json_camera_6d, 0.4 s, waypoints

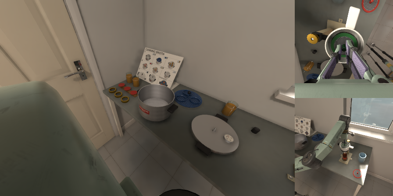R 632 187 210, 0 76 64, -51 55 -66, 11. Base. Camera 547, 0 -76 -65
{"arm": {"position": [0.632, 0.187, 0.210], "rotation": [0.858, 0.330, -0.394, -0.514, 0.554, -0.655], "gripper": 0.011}, "base": [0.000, 0.000, 0.000]}

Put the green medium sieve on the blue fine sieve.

{"arm": {"position": [0.632, 0.207, 0.226], "rotation": [0.857, 0.332, -0.393, -0.515, 0.554, -0.655], "gripper": 0.000}, "base": [0.000, 0.000, 0.000]}
